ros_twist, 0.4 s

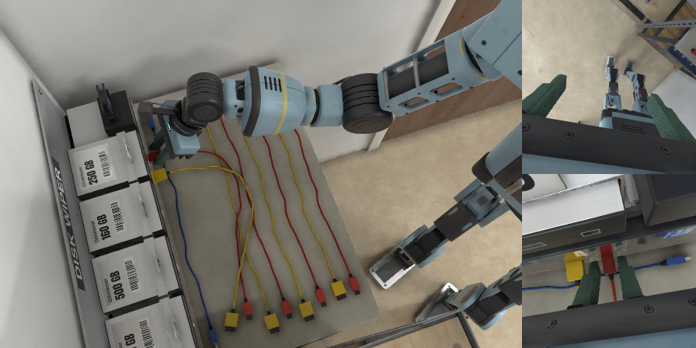R 487 -631 44, 54 -23 -81, -38 -93 0, 25. L 292 199 384, 0 0 -100, 0 -100 0, 110. Camera 599 -167 1030, -23 -27 -93, -75 66 0

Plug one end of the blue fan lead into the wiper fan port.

right_twist: {linear: {x: -0.017, y: 0.007, z: 0.030}, angular: {x: 0.00, y: 0.00, z: 0.00}}
right_gripper: {position: 0.025}
left_twist: {linear: {x: 0.000, y: 0.000, z: 0.000}, angular: {x: 0.00, y: 0.00, z: 0.00}}
left_gripper: {position: 0.110}
